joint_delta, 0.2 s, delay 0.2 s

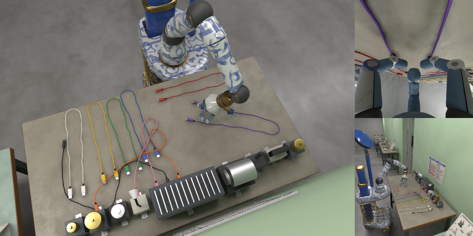R joints -7 28 9 101 -26 78 89, 438 -9 39, -29 -46 -84, 51 -82 27, 28, tips 0 -23 133, 20 12 132, 17 -10 96. Torso joints 402. Base. Camera 861 -294 1086, -37 16 -92, 34 94 2

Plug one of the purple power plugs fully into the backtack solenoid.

R485482503435511583479501t500500500i501500500m501500500 B500500500
